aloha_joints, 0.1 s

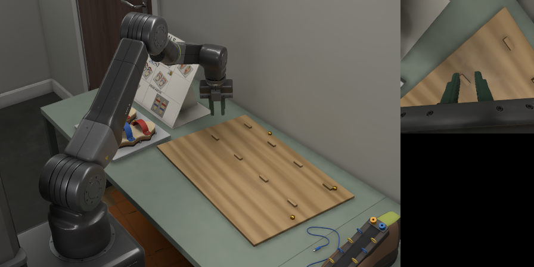R joints -27 63 50 0 58 -22, 718 264 102, 13 7 -99, 75 -65 5, 25. Torso joints 496. Base. Camera -298 -968 1071, 50 66 -55, 79 -61 -1
[-0.473, 1.105, 0.875, 0.001, 1.017, -0.387, 0.23, 0.496, 0.000, 0.000, 0.000]

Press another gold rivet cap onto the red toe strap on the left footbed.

[-0.391, 1.157, 0.764, 0.012, 1.040, -0.297, 0.23, 0.496, 0.000, 0.000, 0.000]
